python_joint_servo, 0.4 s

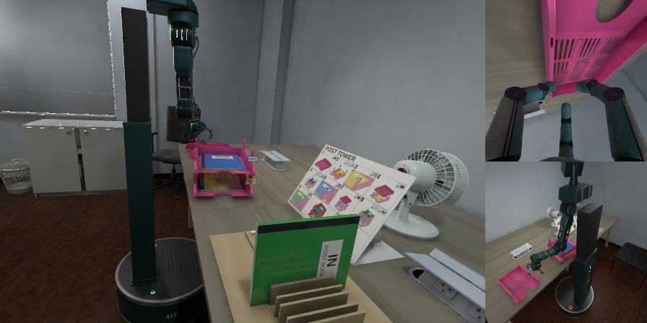R joints -76 10 88 -18 -108 15, 272 374 882, 55 35 -76, 26 79 56, 40, tips 0 -29 153, 24 14 153, -24 14 152. Torso joints 789. Base. Camera -60 -1240 1211, 34 90 -27, 94 -33 7
arm.servo_j([-1.335, 0.176, 1.539, -0.320, -1.882, 0.270])
arm.gripper.move(0.040)
arm.move_thumb(0.000, -0.029, 0.153)
arm.move_index(0.024, 0.014, 0.153)
arm.move_middle(-0.024, 0.014, 0.152)
torso.move(0.789)
base.move(0.000, 0.000, 0.000)

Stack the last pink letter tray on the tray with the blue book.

arm.servo_j([-1.337, 0.183, 1.387, -0.547, -1.821, -0.198])
arm.move_thumb(0.000, -0.029, 0.152)
arm.move_index(0.025, 0.014, 0.153)
arm.move_middle(-0.025, 0.014, 0.152)
